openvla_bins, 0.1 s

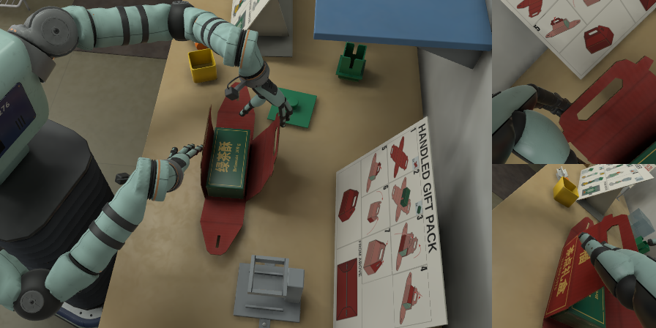R -147 37 1104, 1 51 86, 40 -79 46, 25, tips 47 87 62, 23 121 81, 4 129 86. L 39 -107 1122, -24 53 81, -97 -20 -16, 81, tips 12 8 104, 18 -88 104, 4 -89 105. Base. Camera 1090, -2 -51 -86

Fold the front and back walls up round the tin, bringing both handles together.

132 128 129 128 128 128 78 128 128 128 128 128 128 128 128 128 120 124 128 126 126 129 255 128 128 128 128 128 128 128 128 128 128 128 128
